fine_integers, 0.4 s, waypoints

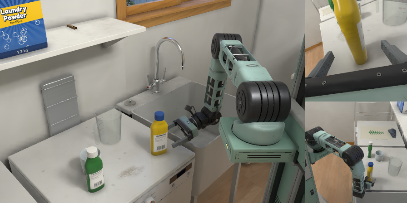R 454 -464 921, 88 38 -29, 39 -92 0, 110. Camera 539 613 1694, -1 -88 -48, -100 1 0
45358,-46363,92097,-23006,-4702,-17066,11000

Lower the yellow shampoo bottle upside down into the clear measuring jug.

49611,-44570,88330,-22804,-4721,-17209,11000
